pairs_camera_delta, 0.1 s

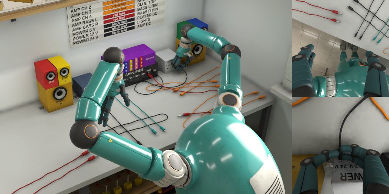R 188 -155 2393, -10 77 63, -81 30 -50, 3, tips 0 -12 130, 12 8 131, -12 10 132. L -114 56 1652, -2 83 56, 59 -45 68, 126, tips 0 75 145, 12 -74 147, -12 -74 147. Base. Camera 1231, 2 -83 -56

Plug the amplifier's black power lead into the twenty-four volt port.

R: position x=-4 y=-3 z=+4 grip=-3 thumb thumb_x=+0 thumb_y=+13 thumb_z=-9 index index_x=+0 index_y=-10 index_z=-6 middle middle_x=+0 middle_y=-13 middle_z=-7 | L: position x=+0 y=+0 z=+1 | base forward=+0 left=+0 turn_left=+0.0
